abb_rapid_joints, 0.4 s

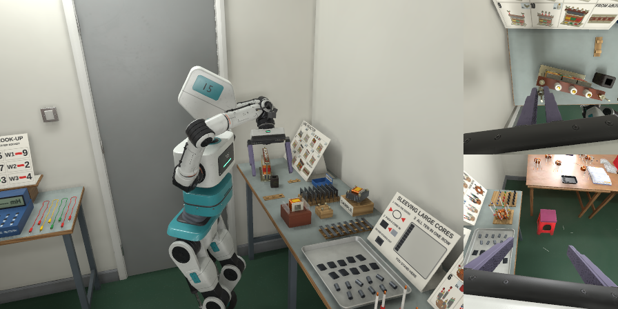R joints 153 24 -117 95 109 -113 114, 429 -257 466, 27 -58 -77, -91 -42 0, 128. L joints 69 121 -69 77 100 -96 -1, 128 727 211, 0 -1 -100, 65 -76 0, 15. Torso joints 355. Base. Camera 728 -1478 1060, -33 86 -38, 94 33 -5
T_ROB_R: MoveAbsJ [153.0,24.4,-117.1,95.0,109.2,-112.7,114.3], vmax, fine, tool0;
T_ROB_R: g_MoveTo 128.0;
T_ROB_L: MoveAbsJ [68.9,121.0,-68.5,77.0,99.9,-95.7,-0.8], vmax, fine, tool0;
T_ROB_L: g_MoveTo 14.9;
Set_torso [354.9];
Set_base [0.0,0.0,0.0];

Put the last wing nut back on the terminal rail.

T_ROB_L: MoveAbsJ [69.0,120.0,-70.4,77.3,99.8,-93.7,3.9], vmax, fine, tool0;
T_ROB_L: g_MoveTo 0.0;
